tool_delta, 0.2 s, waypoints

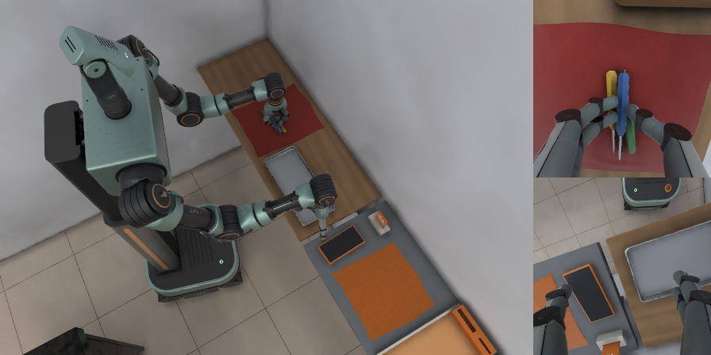R 134 1376 495, 0 100 0, -23 0 97, 126, tips 0 -75 146, 12 74 147, -12 74 147. L -2 1461 931, 1 100 0, -89 1 -45, 9, tips 0 13 145, 12 -13 146, -12 -13 146. Base. Camera 1493, -2 91 42, 100 3 0

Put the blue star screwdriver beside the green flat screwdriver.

R500500500500500500500 L498499500500500500491t500495498i500504499m500505498 B500500500
